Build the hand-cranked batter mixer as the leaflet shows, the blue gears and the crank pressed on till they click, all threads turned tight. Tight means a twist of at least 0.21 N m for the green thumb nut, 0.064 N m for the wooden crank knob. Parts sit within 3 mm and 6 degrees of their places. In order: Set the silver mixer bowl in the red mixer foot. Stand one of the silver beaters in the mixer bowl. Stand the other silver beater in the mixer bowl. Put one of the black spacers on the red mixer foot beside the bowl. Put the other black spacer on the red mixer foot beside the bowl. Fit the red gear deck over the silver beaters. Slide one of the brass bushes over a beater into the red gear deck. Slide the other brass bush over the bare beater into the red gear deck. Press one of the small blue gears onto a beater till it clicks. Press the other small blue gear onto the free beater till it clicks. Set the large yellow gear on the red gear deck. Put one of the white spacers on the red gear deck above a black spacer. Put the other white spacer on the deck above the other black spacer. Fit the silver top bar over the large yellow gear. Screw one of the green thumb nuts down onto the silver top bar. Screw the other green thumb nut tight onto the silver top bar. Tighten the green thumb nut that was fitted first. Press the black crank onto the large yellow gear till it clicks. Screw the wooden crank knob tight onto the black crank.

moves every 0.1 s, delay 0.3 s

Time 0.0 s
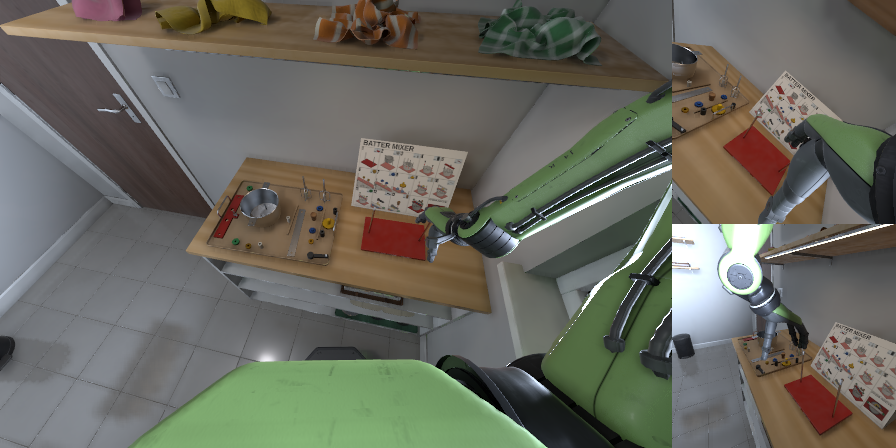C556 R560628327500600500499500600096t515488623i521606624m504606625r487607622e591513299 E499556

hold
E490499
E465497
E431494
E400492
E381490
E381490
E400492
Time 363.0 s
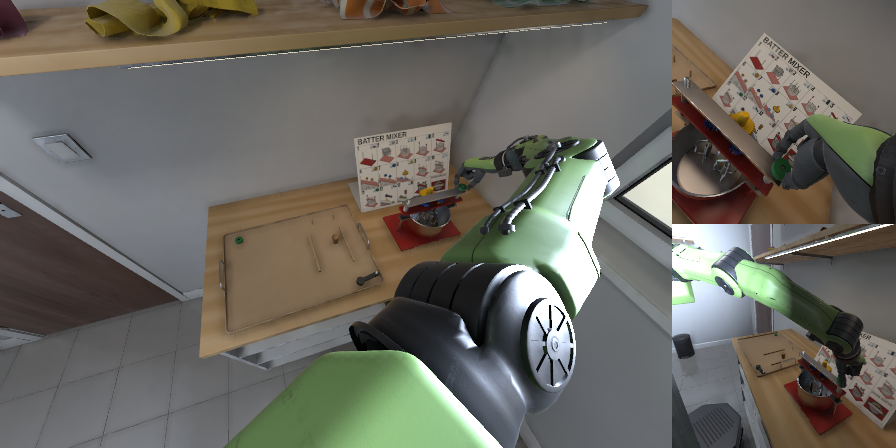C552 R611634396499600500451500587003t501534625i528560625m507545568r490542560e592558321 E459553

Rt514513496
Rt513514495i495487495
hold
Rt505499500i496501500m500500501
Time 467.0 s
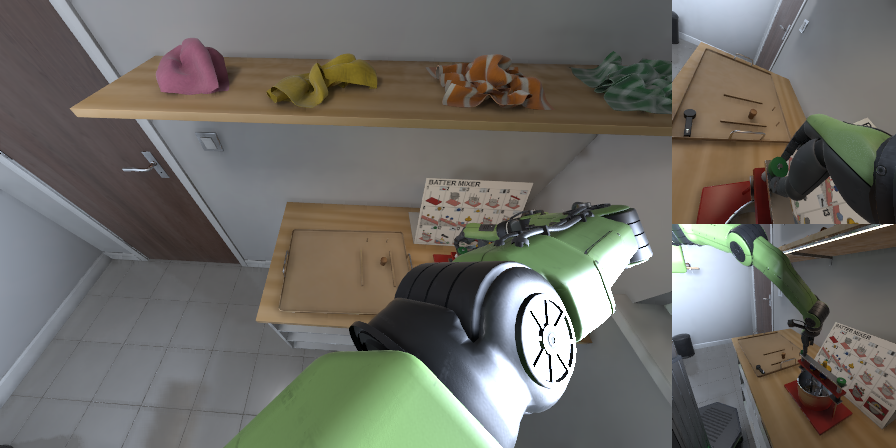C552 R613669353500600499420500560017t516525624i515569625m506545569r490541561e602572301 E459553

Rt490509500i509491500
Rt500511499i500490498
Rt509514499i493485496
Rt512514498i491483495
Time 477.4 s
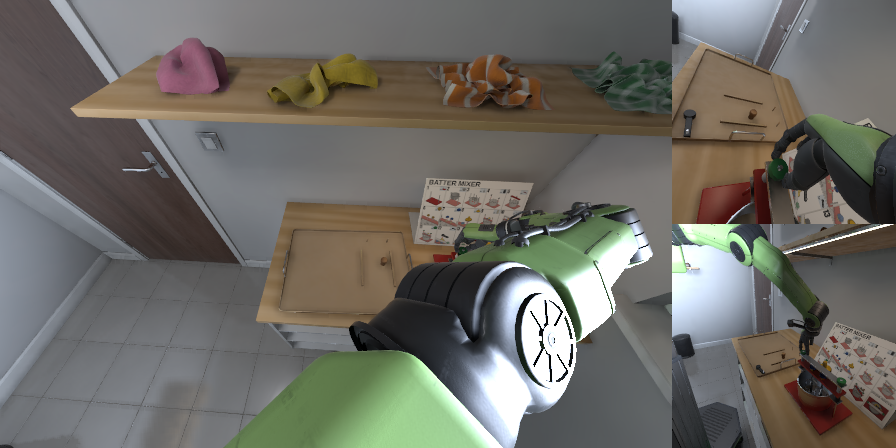C552 R613669353500600499420500560001t501536624i530561625m506545569r490541561e603572301 E459553

Rt513509497
Rt513511496i493486494
Rt513513495i493486493
Rt512514495i493485494
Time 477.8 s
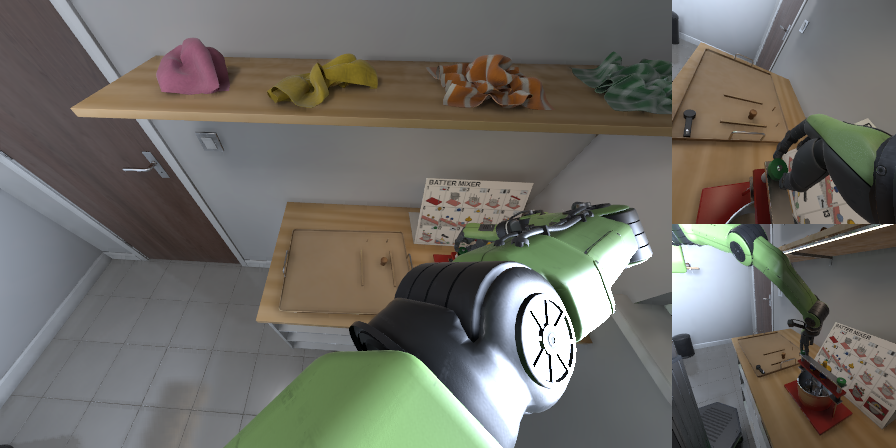C552 R613669354500600499420500560006t505532625i527563626m506545569r490541561e603572301 E459553

Rt511516495
Ri499484495
Rt503499500i499501500
Rt501496499i499504500
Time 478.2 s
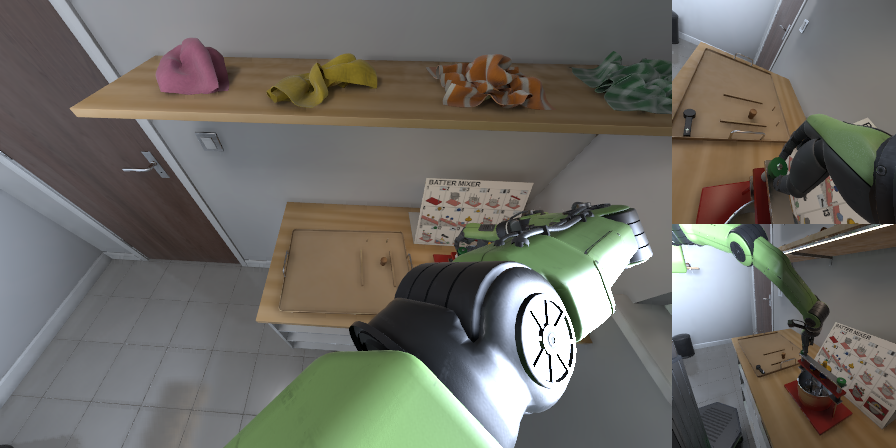C552 R613669353500600499420500560011t513528625i517565625m506545569r490541561e602572300 E459553

Rt500495499
Rt495498499i505502499
Rt487502500i511498500
Rt483506500i515494500
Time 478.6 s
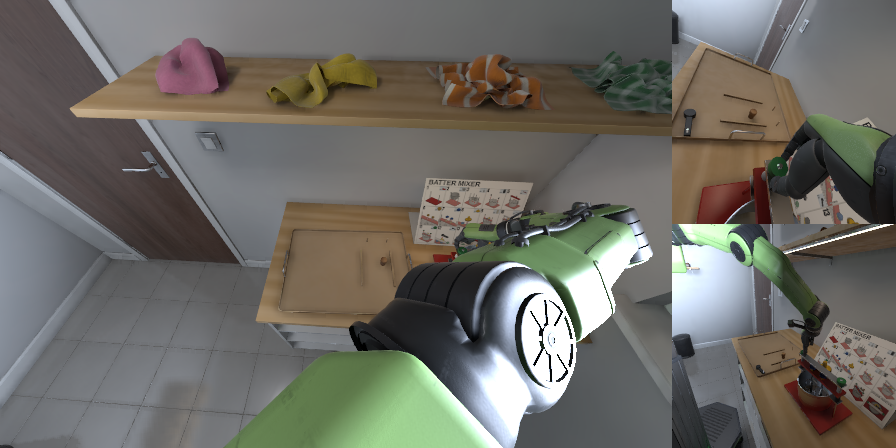C552 R613669353500600499420500560015t516526624i515568625m506545569r490541561e602572301 E459553

Rt487509500i512492500
Rt496510500i504491499
Rt506513499i496487497
Rt512514498i492484495
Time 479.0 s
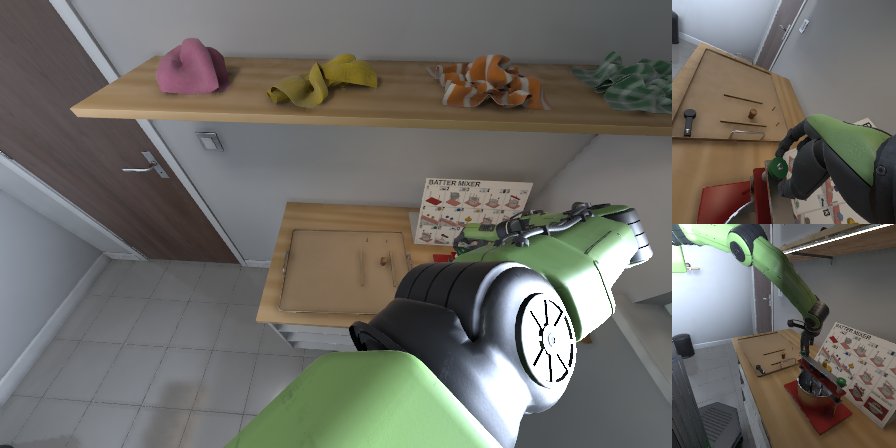C552 R613669353500600499420500560013t501527624i528566625m506545569r490541561e602572301 E459553

Rt513508499i493487496
Ri492488496
Rt512508498i492488495
Rt512509498i492487495
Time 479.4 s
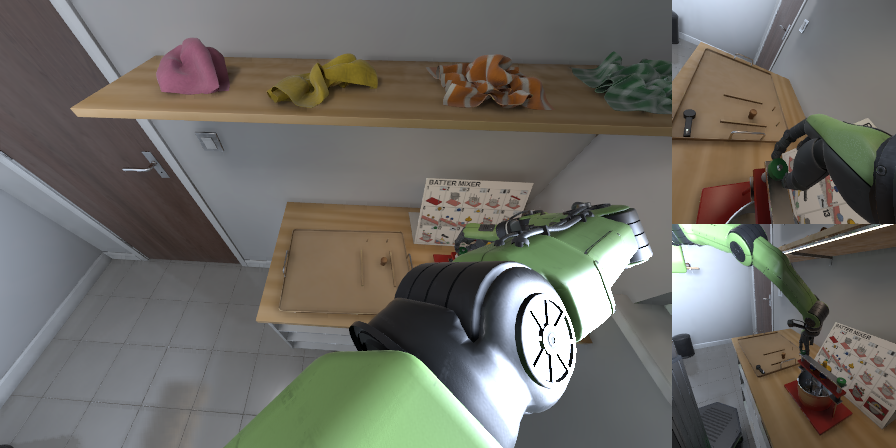C552 R613669353500600499420500560001t502536624i530560625m506545569r490541561e603572301 E459553

Rt513511496i493487494
Rt514512496i493487494
Rt514514495i494486494
Ri495485495
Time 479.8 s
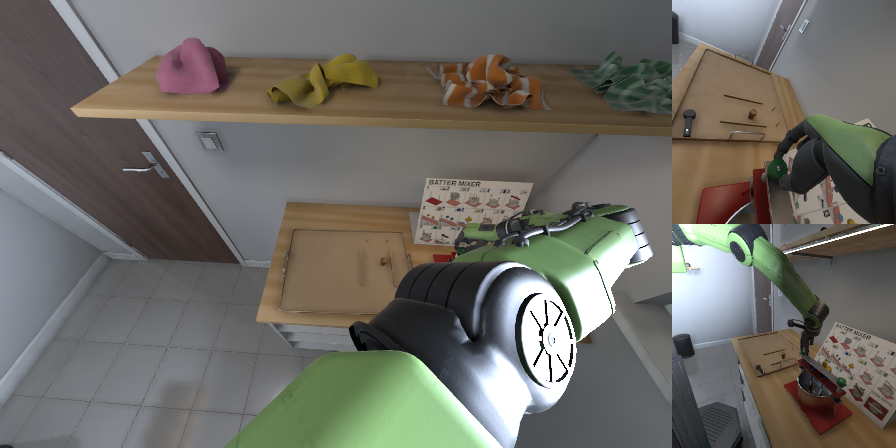C552 R613669354500600499420500560007t505532624i526563626m506545569r490541561e603572301 E459553

Rt511516495
Rt504499500i497501500
Rt503496500i499504500
Rt502495500i499505500
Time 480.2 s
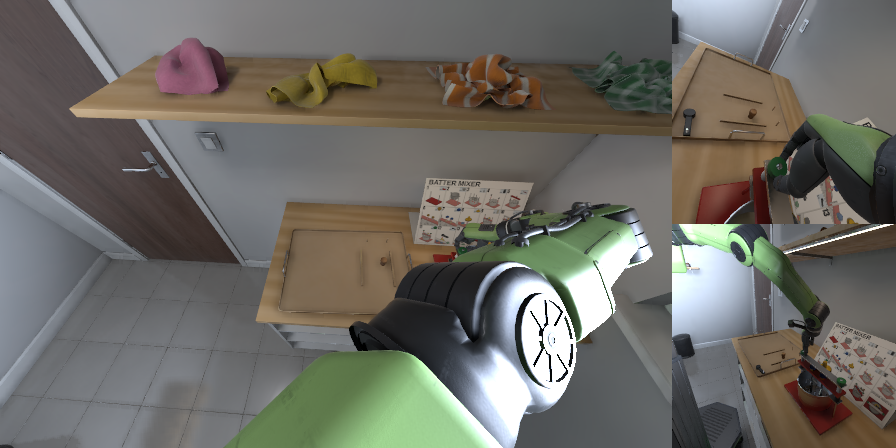C553 R613669353500600499420500560010t513529624i516565625m506545569r490541561e602572300 E459553

Rt498497500i502503500
Rt490500500i509500500
Rt485505500i515495500
Rt485508500i515492500
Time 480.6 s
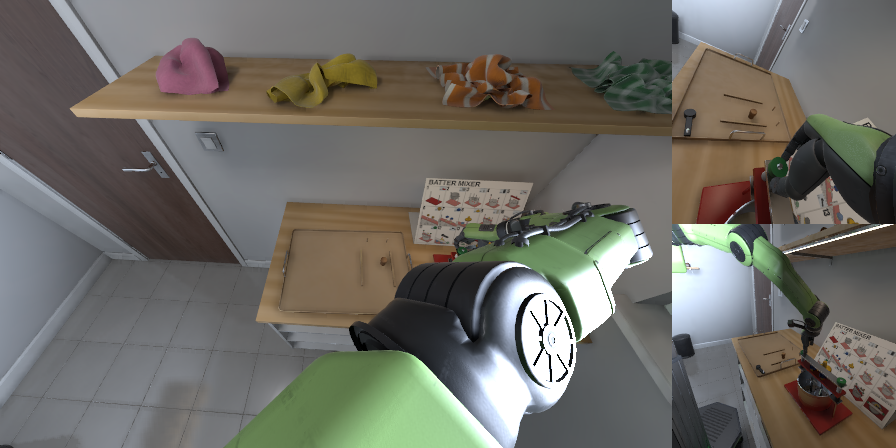C552 R613669353500600499420500560017t516525624i515569625m506545569r490541561e602572301 E459553

Rt492509499i507491499
Rt502511499i498489498
Rt510514498i492485496
Rt512514498i492484495
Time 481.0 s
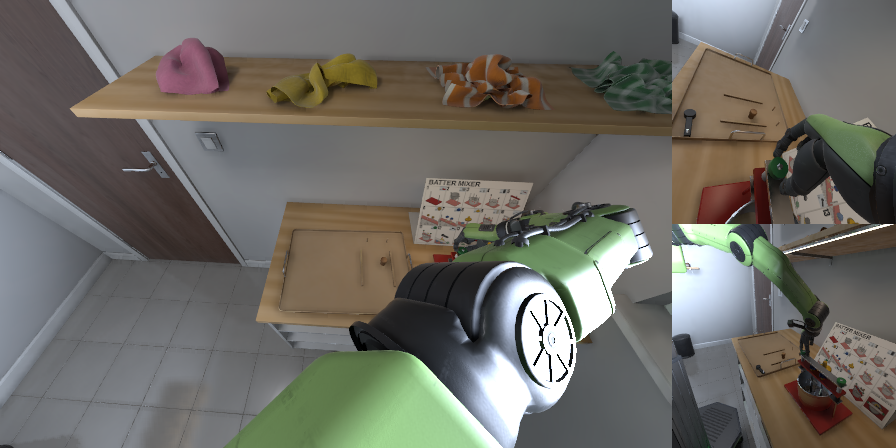C552 R613669353500600499420500560010t499529625i531564625m506545569r490541561e602572301 E459553

Rt512508499i493488496
Rt512507499i493488495
Rt513507498i493488495
Rt513509497i493487494
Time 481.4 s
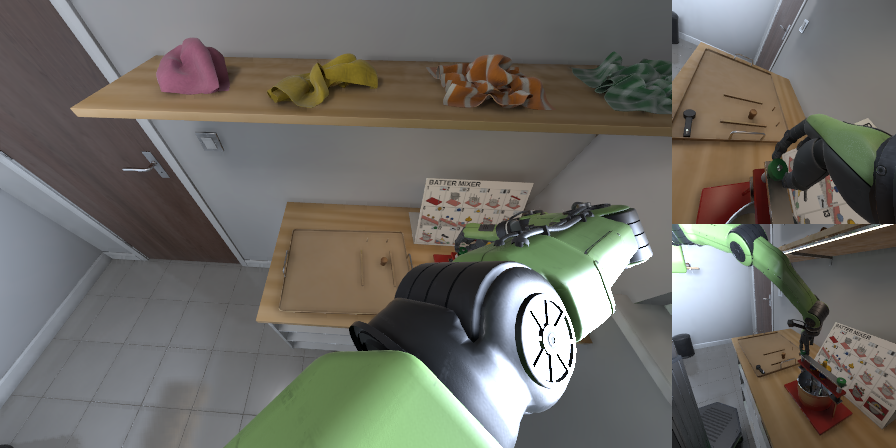C552 R613669353500600499420500560001t502536624i529560625m506545569r490541561e603572301 E459553

Rt514510496i493487494
Rt514511496i493486494
Rt514513496i495486495
hold
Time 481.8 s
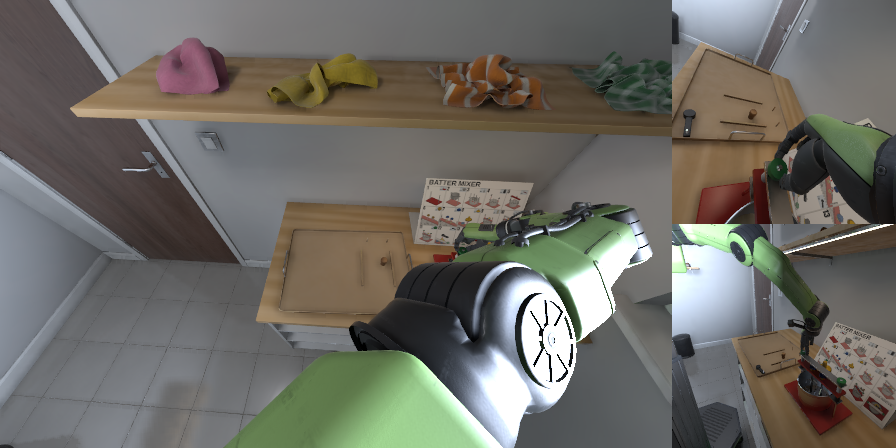C553 R613669353500600499420500560006t505533624i524563625m506545569r490541561e602572300 E459553

Rt512515495
Rt507509497i499490497
Rt506500499i499500499
Rt505494500i498505500
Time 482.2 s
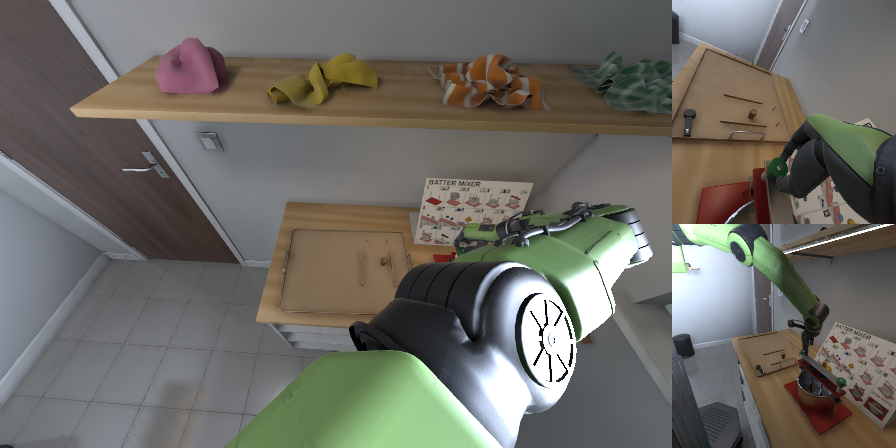C553 R613669353500600499420500560009t510530624i517564625m506545569r490541561e602572300 E459553

hold
Rt502496500
Ri500502500
Ri501501500
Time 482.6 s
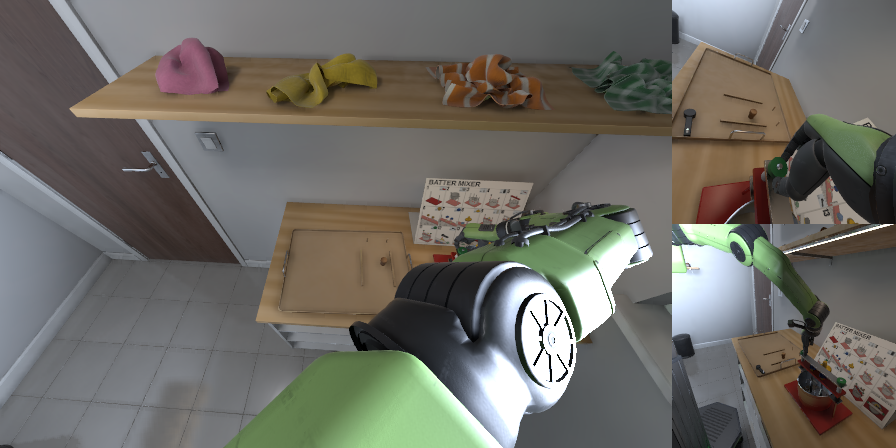C552 R613669353500600499420500560015t515526624i515567625m506545569r490541561e602572300 E459553

Ri500499500
Ri500500501m500499503r500500502
Rt500500501m500499504r500499505
Rt499500501m500499504
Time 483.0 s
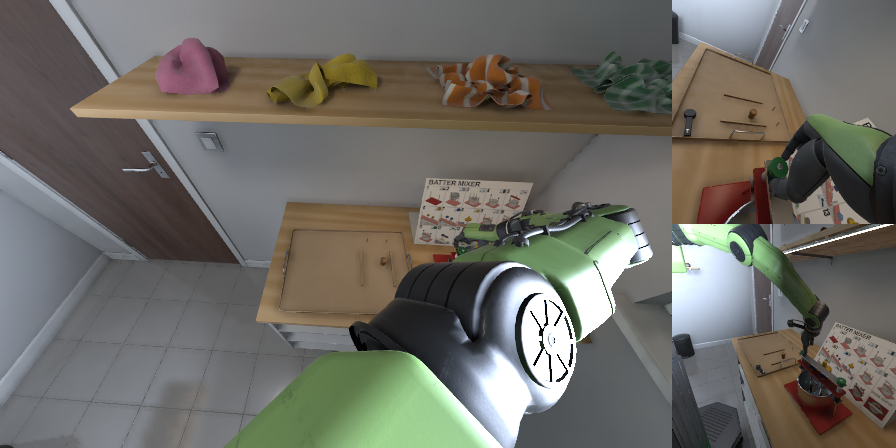C552 R613669353500600499420500560019t516523624i515570625m506545569r490541561e602572301 E459553

Rt499503501i500493500m500500503
Rt499505500i500492499
Rt500506500i500492499
Rt500501499i500497499
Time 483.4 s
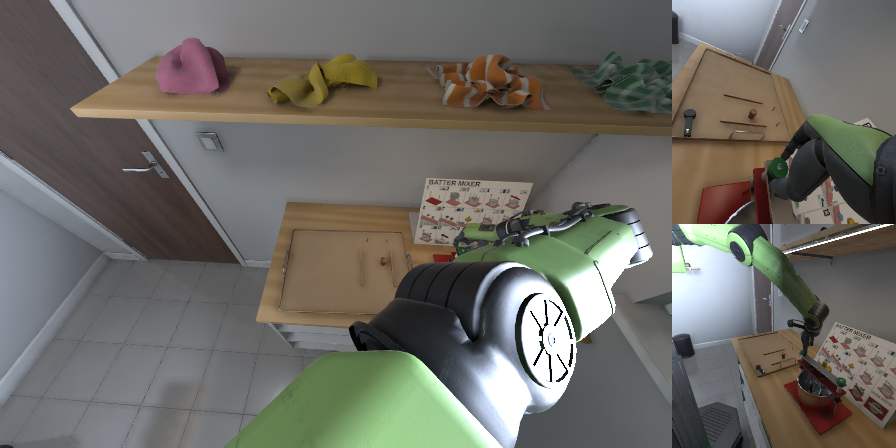C552 R613669353500600499420500560018t515523624i515570626m506543573r490540566e602572301 E459553

Rt501506498i501492498r500500499
Rt501512497i502487496m500500497r500500497
Rt502515496i503484495
Rm500500497r500500497
Rm500500497r500500497
Rm500500497
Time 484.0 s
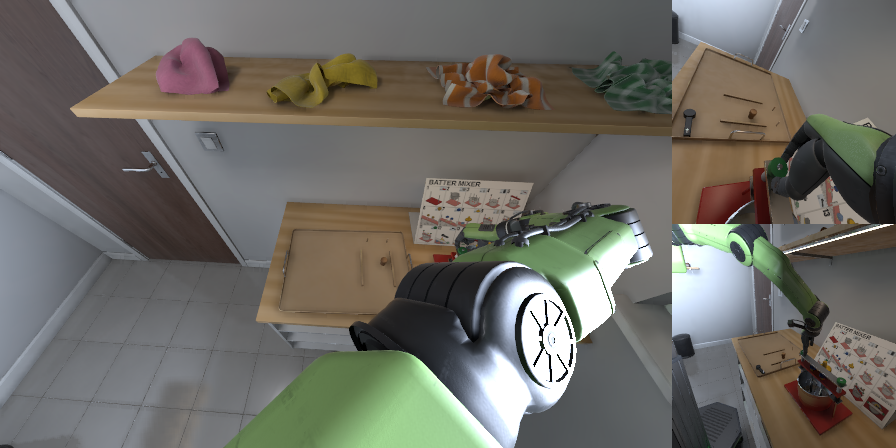C552 R613669353500600499420500560012t514527624i515564625m506543572r490540564e602572300 E459553

Rm500500497r500500497
Rm500500497r500501497
hold
Rm500500497r500501498
hold
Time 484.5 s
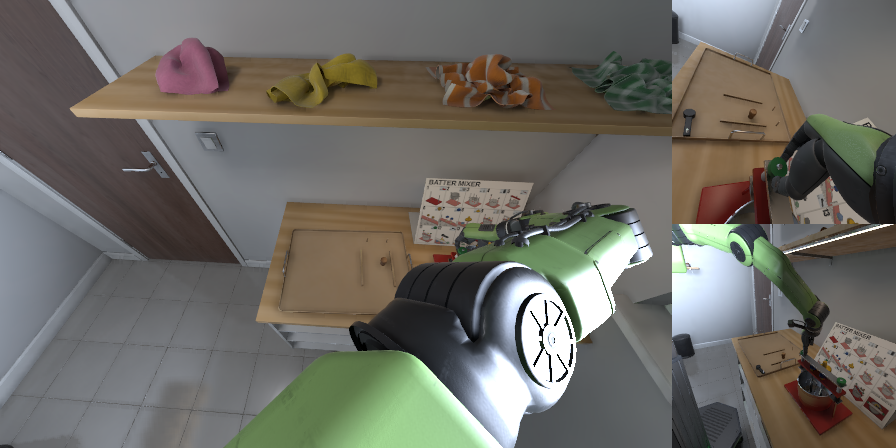C553 R613669353500600499420500560011t515527624i516564625m506544568r490540560e602572300 E459553

Rm500500497r500501498
hold
hold
Rm500501499r500501499
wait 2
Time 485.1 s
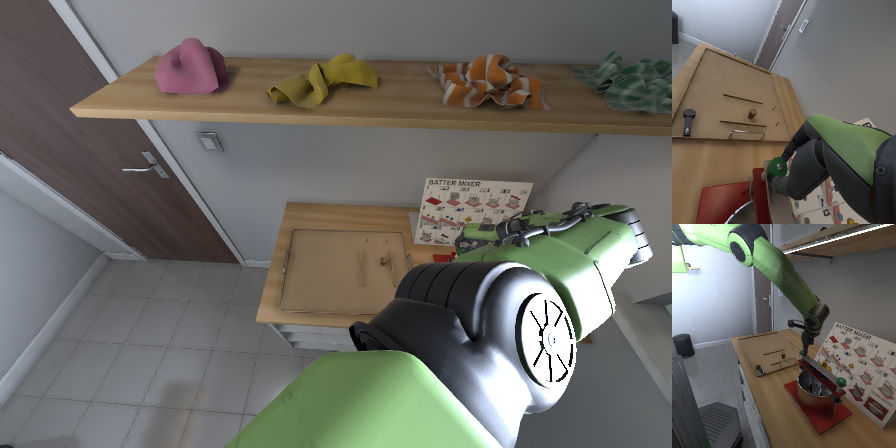C553 R613669353500600499420500560011t515527624i516564625m507544563r490542556e602572300 E459553

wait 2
Rt501508498i501493498m500500501r500500501
Rt500496500i500504500m500500502r500499502
Rt498495500i502505500m500500503r500499503
Rt493497500i507502500
Rt487503500i512497500m500500503r500500502
Rt485507500i514493500
Rt490509500i510492500r500500502
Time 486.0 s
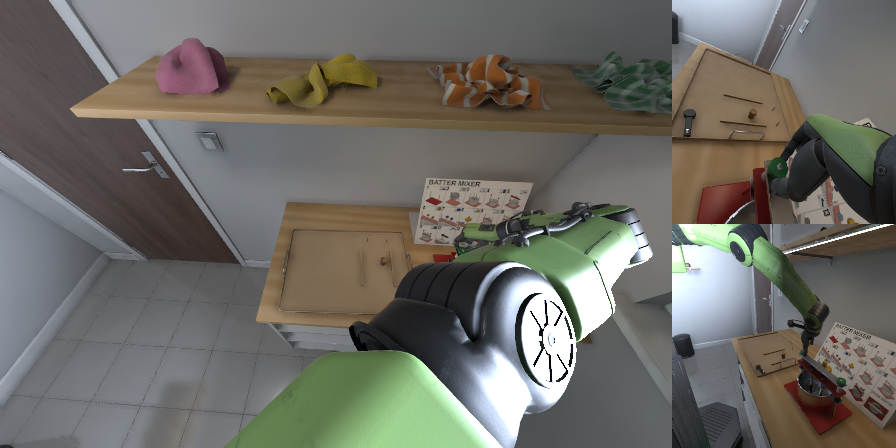C552 R613669353500600499420500560017t514524624i517568625m507545565r490542558e602572301 E459553

Rt499510500i501490499m500500501
Rt508513499i494486497
Rt512514498i491483495m500500501
Rt512508499i492487495
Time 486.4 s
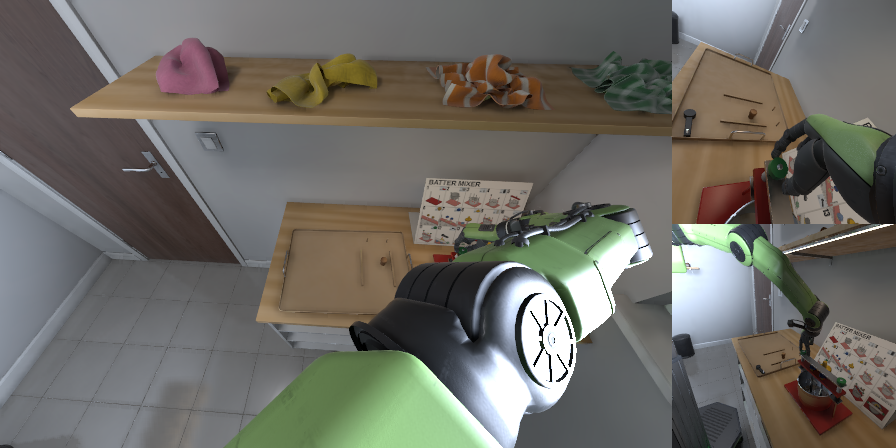C552 R613669353500600499420500560008t498530624i532562626m507545567r490542560e602572301 E459553

Rt512507499
Rt513507499i492487495
Rt513508498i492487495m500500501r500500501
Rt514508497i491487494
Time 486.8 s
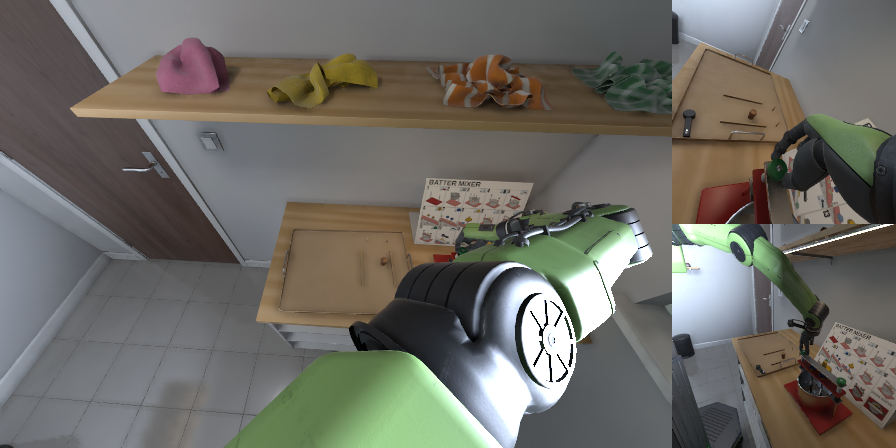C553 R613669353500600499420500560002t502535624i530560626m506545568r490542561e603572300 E459553

Rt515509496
Rt516511496i494486494
Ri496486495
Rt513514496i497485495
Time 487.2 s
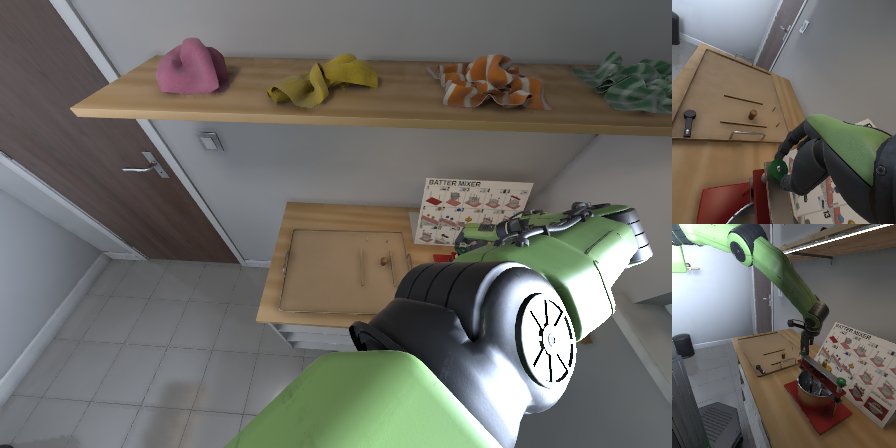C552 R612669353500600499420500560006t503533623i523562626m506545569r490542561e603572300 E459553

Rt508497500i497502500
Rt507494500i498505500
Rt506494500i499505500
Rt499497500i504503499
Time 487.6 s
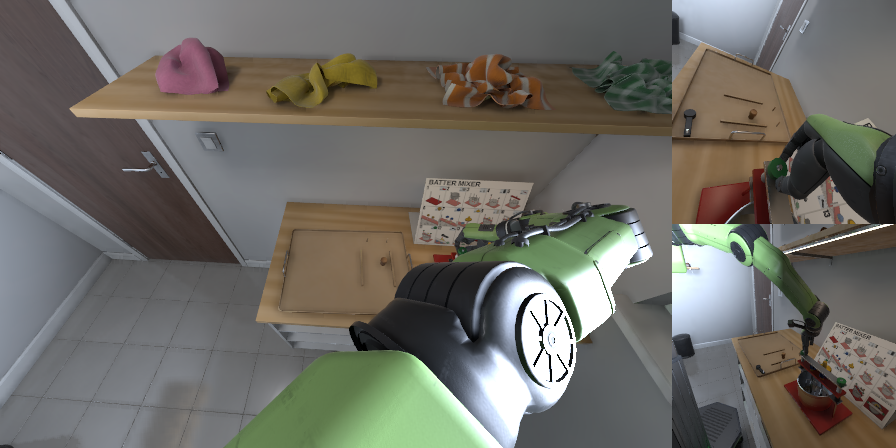C553 R612669353500600499420500560010t510529624i516564626m507545569r490542561e602572300 E459553

Rt489501500i510499500
Rt484506500i515494500
Rt485508500i513492500
Rt494510500i505491499
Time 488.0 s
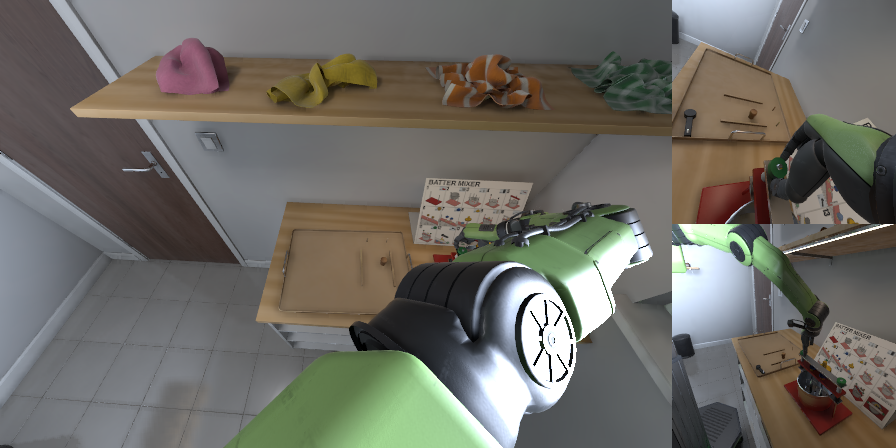C552 R613669353500600499420500560018t513523624i518568625m507545569r490542561e602572301 E459553

Rt505512500i497488498
Rt512515499i492484496
Rt513509499i492486496
Rt512507499
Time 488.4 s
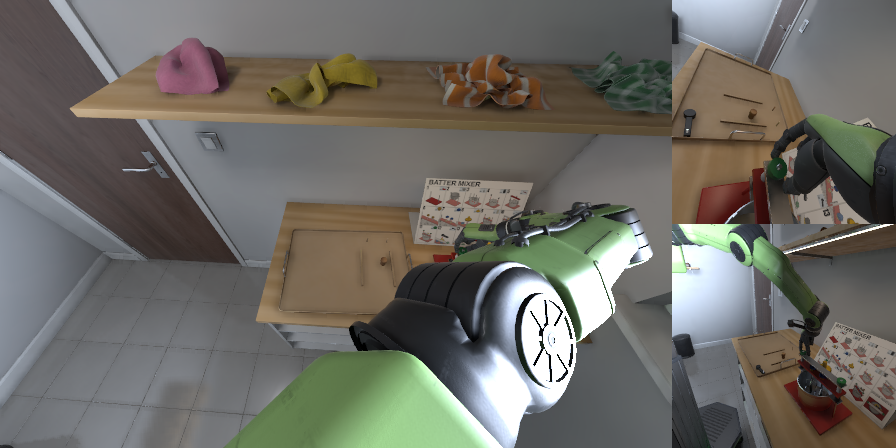C552 R613669353500600499420500560005t498532624i532561625m507545569r490542561e602572301 E459553

Rt512507498i492488495
Rt513508498i492487495
Rt514509497i491487494
Rt515510497i492487494
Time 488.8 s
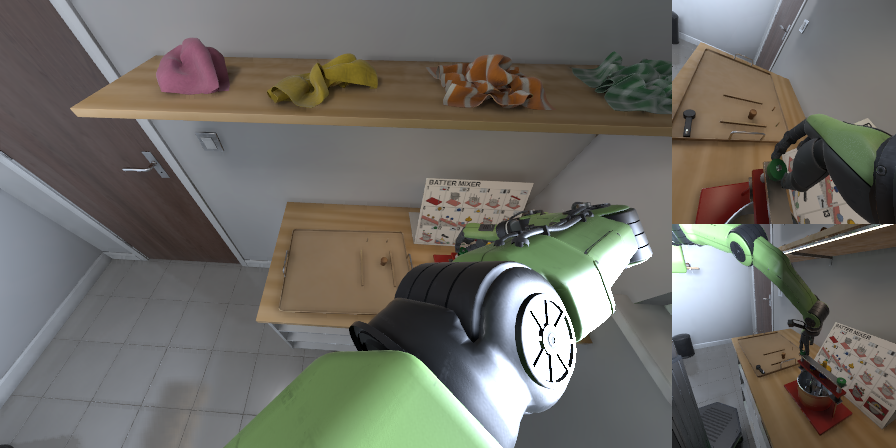C552 R613669354500600499420500560002t502535624i530560626m507545569r490542561e603572301 E459553

Rt516511496i492487494
Rt517512496i494486494
Ri496485495
Rt511498501i496501500
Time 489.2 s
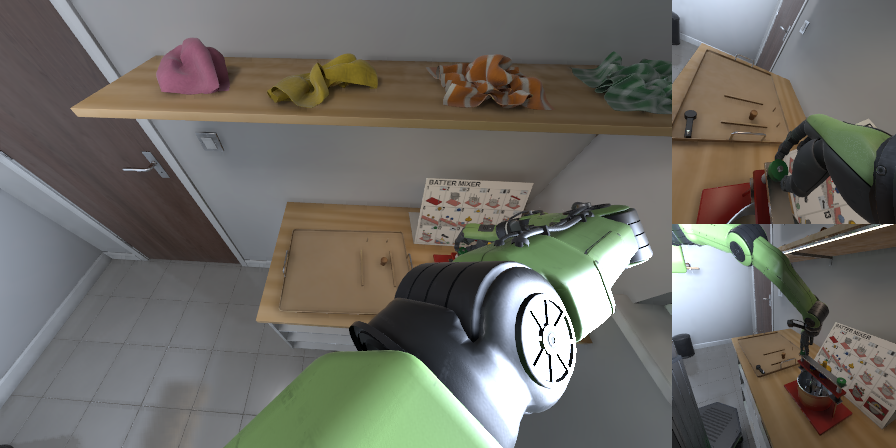C552 R612669353499600499420500560007t503532623i523562626m507545569r490542561e603572301 E459553

Rt510496501i497503500
Rt509494501i497505500
Rt501496500i501503500
Rt492499500i508501500
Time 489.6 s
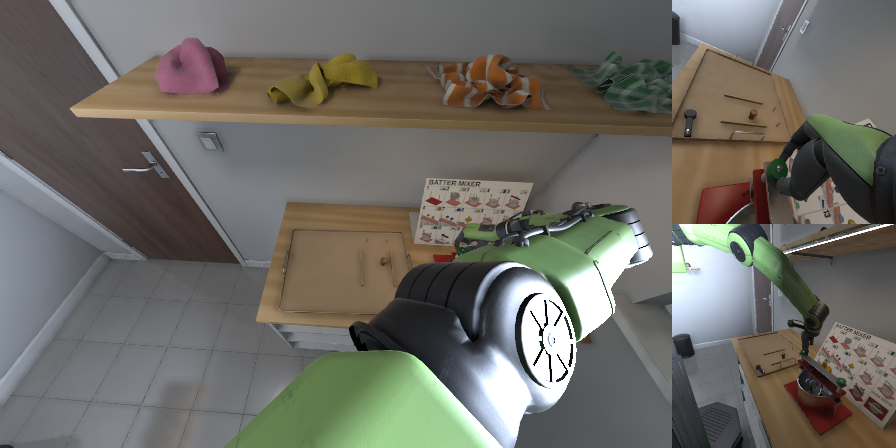C553 R613669353500600499420500560012t509527624i516565626m507545569r490542561e602572300 E459553

Rt486504500i514496500
Rt484508500i515492500
Rt491509499i509491499
Rt501511499i500489498
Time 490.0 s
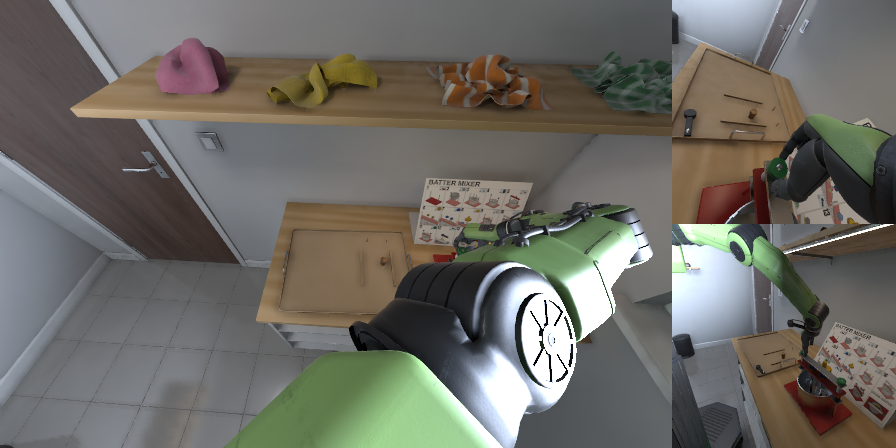C552 R613669353500600499420500560018t510523624i520568626m507545569r490542561e602572301 E459553

Rt509514499i492485496
Rt511514498i490483495
Rt512507500i492487496
Rt512507499i493487495
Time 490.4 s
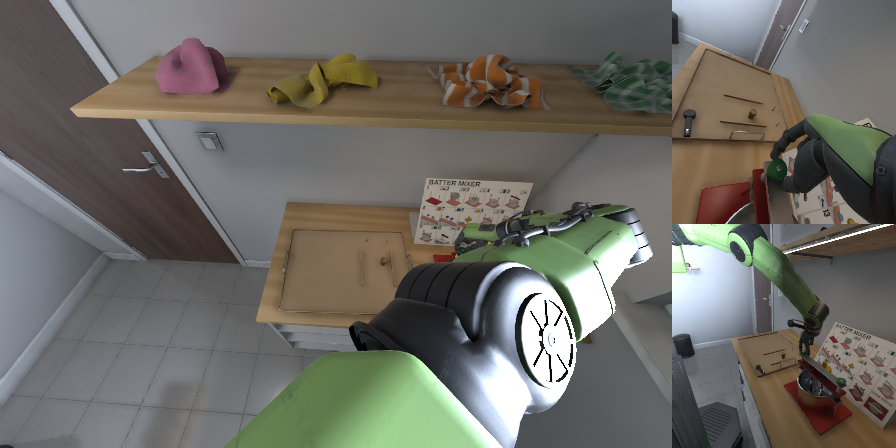C552 R613669353500600499420500560003t501534624i532560626m507545569r490542561e603572301 E459553

Rt512507498i492487494
Rt513508497
Rt514509497i493487494
Rt515509497i494487495
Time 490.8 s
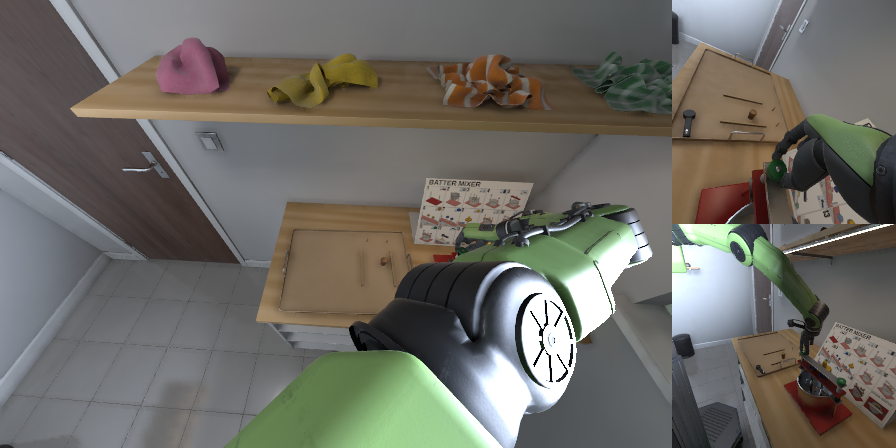C552 R613669354500600499420500560002t503535624i528560626m507545569r490542561e603572301 E459553

Rt515510497i494487495
Rt516510496i495487495
hold
Rt512507498i499490497
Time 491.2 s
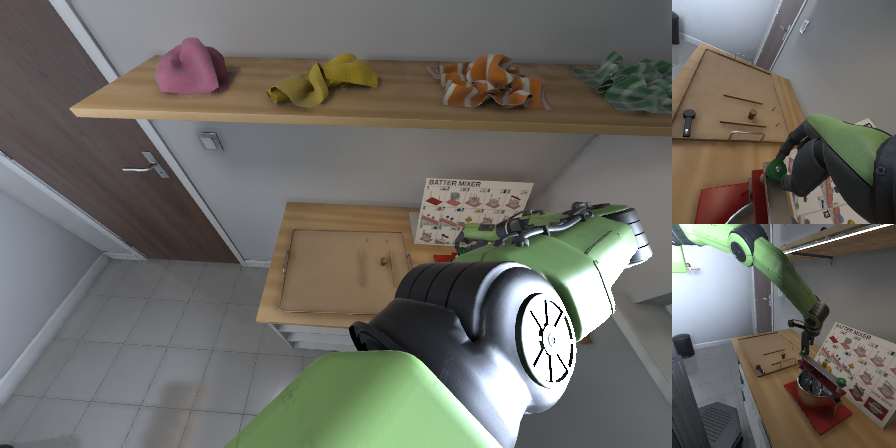C553 R612669353500600499420500560004t504534623i521562626m507545569r490542561e602572300 E459553

Rt511498500i499499499
Rt509490502i499508501
hold
Rt505493501
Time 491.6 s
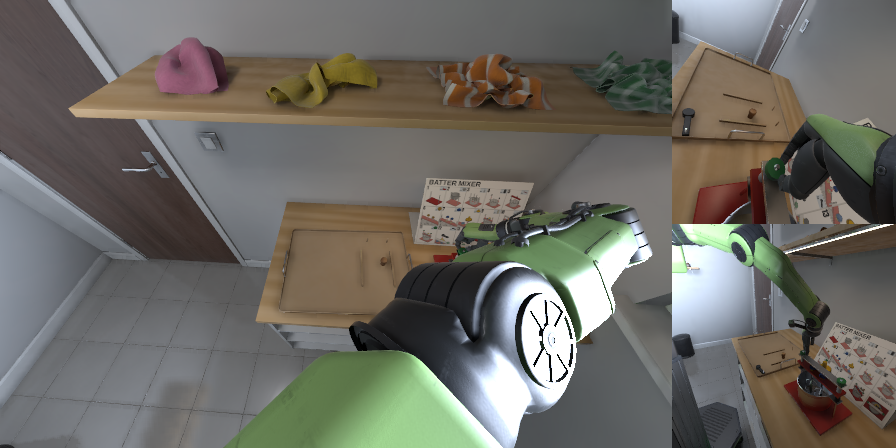C553 R612669353500600499420500560005t508533622i516561625m507545569r490542561e602572300 E459553

Rt501498500
Rt499499500i501501500
Rt500500501i500500499
R499500500i500501500m500500502r500499501
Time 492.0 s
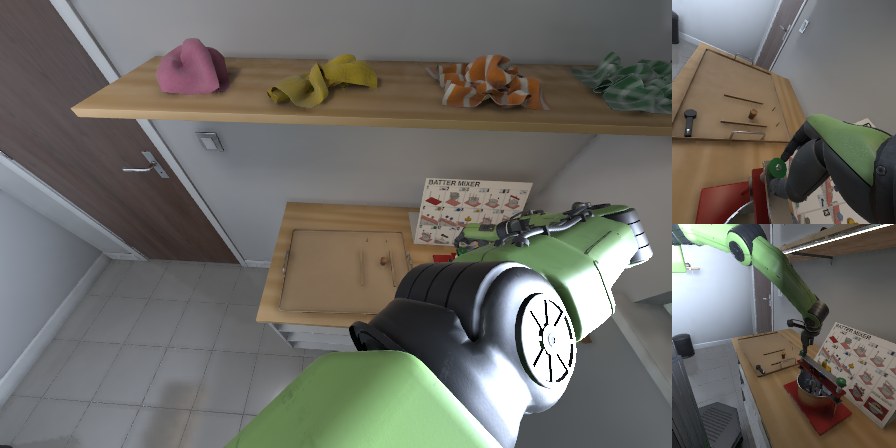C552 R613669354500600499420500560018t516523624i515568626m507545569r490542561e603572301 E459553

Rt500501500r500498504
Rm500500502
Rt500499500i500502500m500500502r500499503
R501500500
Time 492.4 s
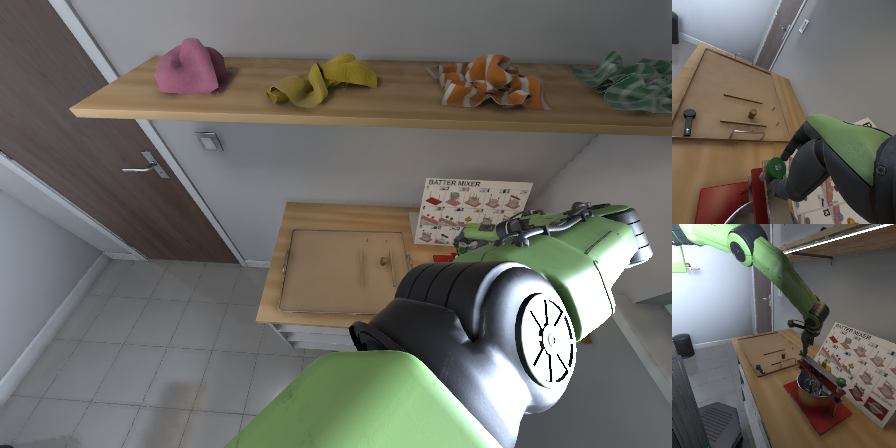C552 R612669353500600499420500560019t516523625i515569626m507544570r490541562e602572301 E459553

Rm500500502
hold
R499500500m500499501
Rm500499501
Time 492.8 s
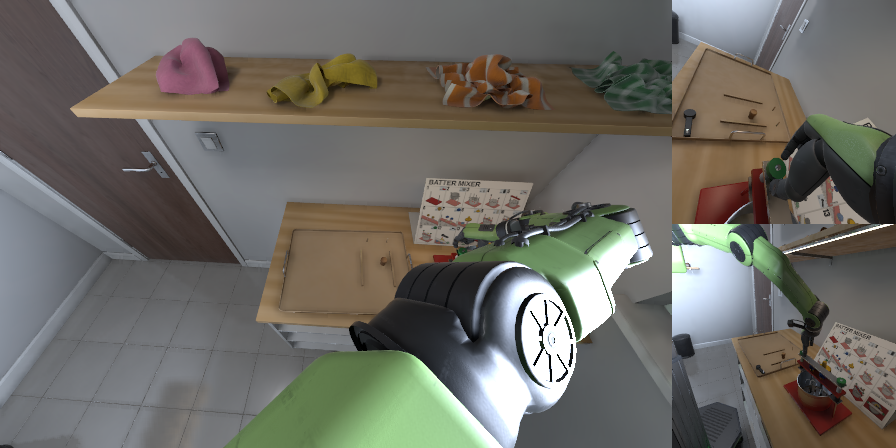C552 R613669353500600499420500560020t515522624i515571626m507544572r490540566e602572301 E459553

hold
R500500500
hold
R500501499
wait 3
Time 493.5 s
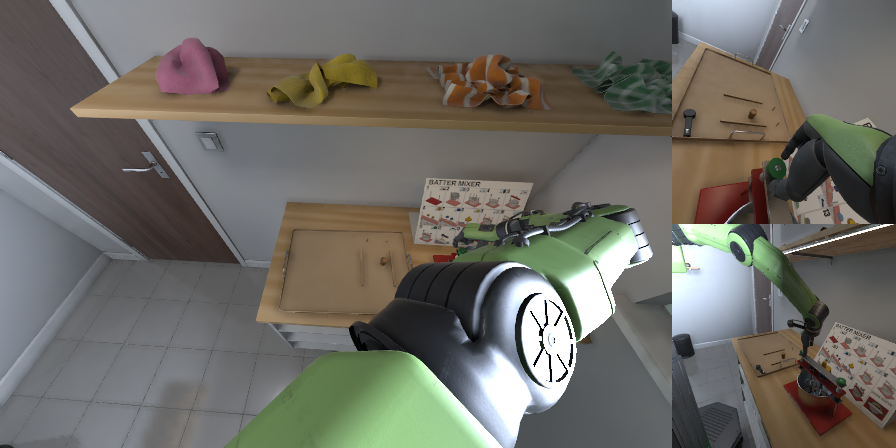C552 R613669353500600499420500560020t515522625i515572626m507543574r490540566e602572301 E459553

hold
R500499501
hold
R500498501
hold
R500498500
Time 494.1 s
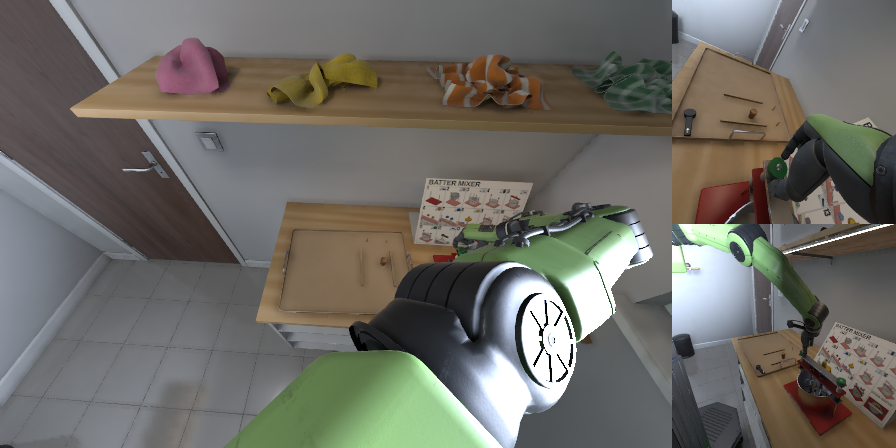C552 R613669353500600499420500560020t515522625i515572626m507543574r490540566e602572300 E459553

hold
R501499500
hold
hold
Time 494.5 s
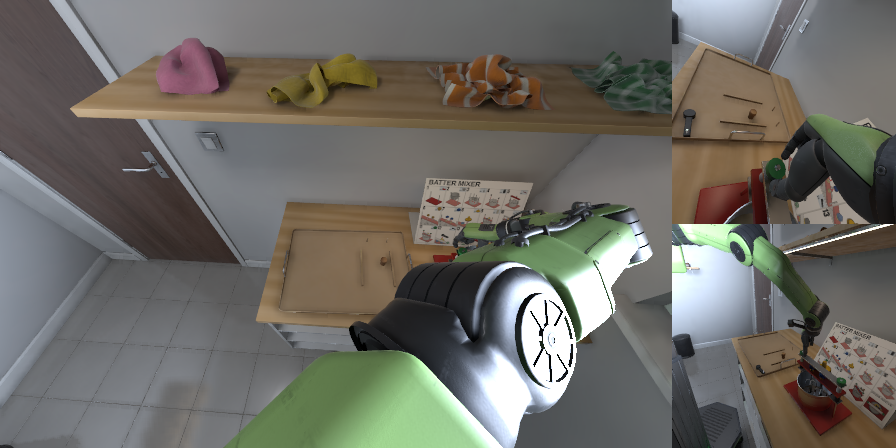C552 R613669354500600499420500560020t515522625i515572626m507543574r490540566e602572301 E459553

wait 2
Rt500505500i500495500
Ri500494500
Rt500505500i500494500
Rt499505500i500493500
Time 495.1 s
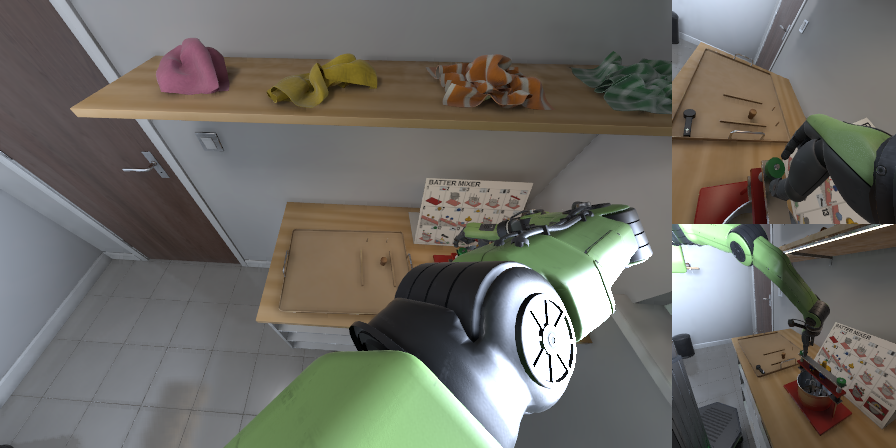C552 R613669354500600499420500560020t515522625i515572626m507543574r490540566e602572301 E459553

Rt499500500i500494500
Ri501493500
Rt500506498i501494498
Rt501512497i502489496m500500497r500501498
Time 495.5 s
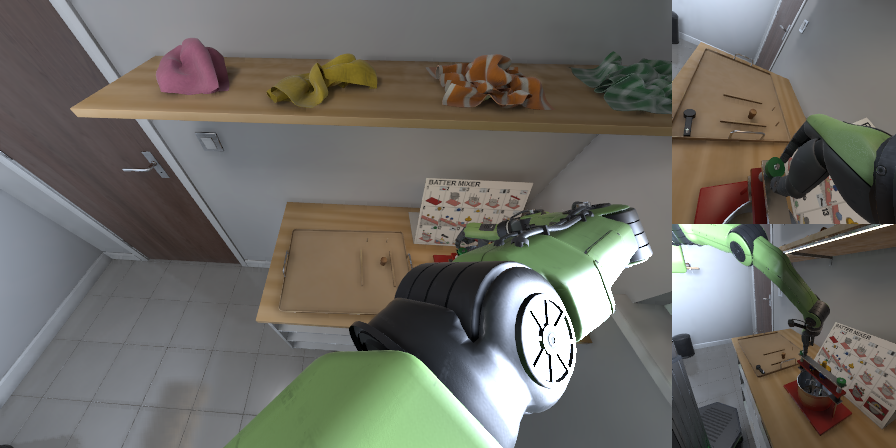C552 R613669354500600499420500560012t515527625i515564626m507543574r490540566e602572301 E459553

Rt501510498i501492497r500500497
Rt501508498i501494498m500500497
Rm500500497r500500497
Rm500500497r500500497
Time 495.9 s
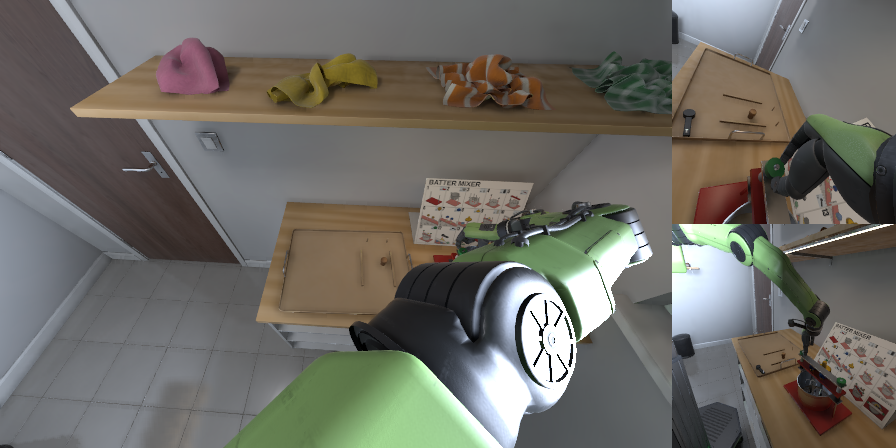C552 R613669354500600499420500560011t515527624i516562626m507543573r490540565e602572301 E459553

Rm500500497
Rt500507499m500500497r500501498
hold
hold
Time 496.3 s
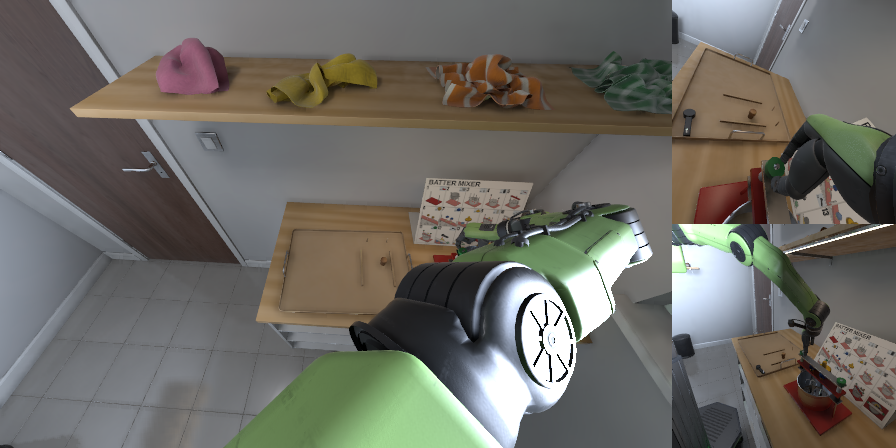C552 R613669354500600499420500560011t515527624i516563626m507544569r490540561e602572301 E459553

Rm500501498r500501498
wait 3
Rt500504499i500496499
Rt501500500i500499500
Rt500498500i500502500
Rt500497500i500503500
Rt500496500i500504500
Rt500494500i500508500m500500502r500499502
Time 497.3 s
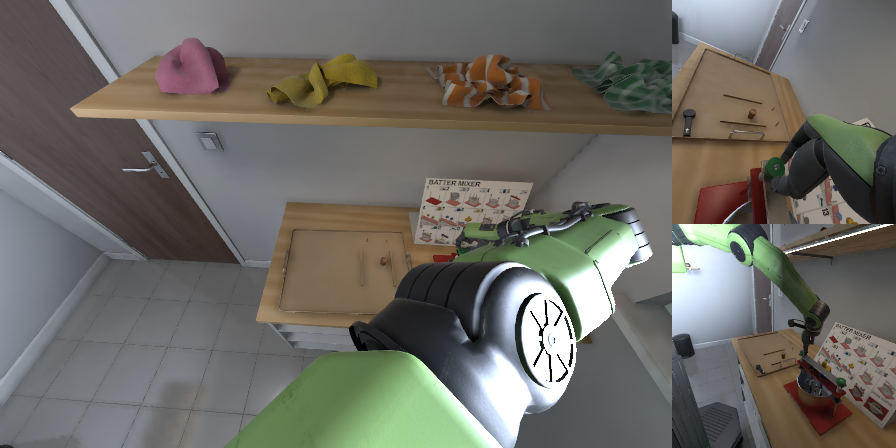C552 R613669354500600499420500560013t515526625i515563626m507545565r490542558e602572301 E459553

Rt500497500m500498504r500499505
Rm499500506r500499506
Rm499500506r500499505
Rm500500505r500499503
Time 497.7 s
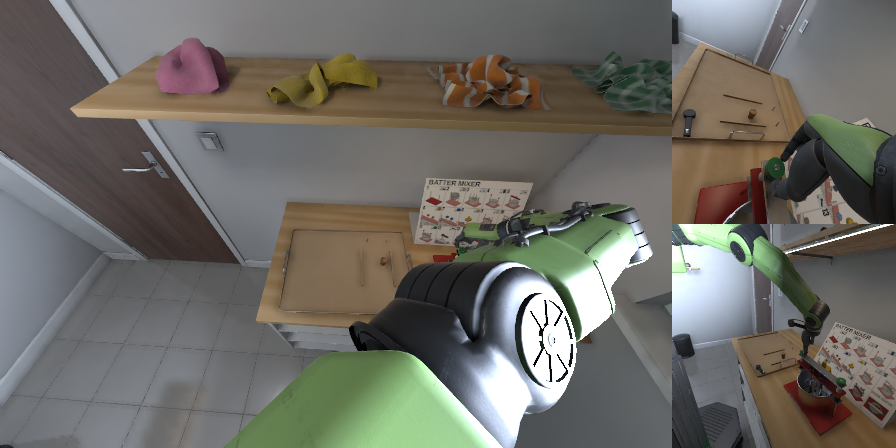C552 R613669354500600499420500560021t515521625i515570626m507545566r490541559e602572301 E459553

Rm500500502r500500502
Rm500500502
Rr500500501
hold
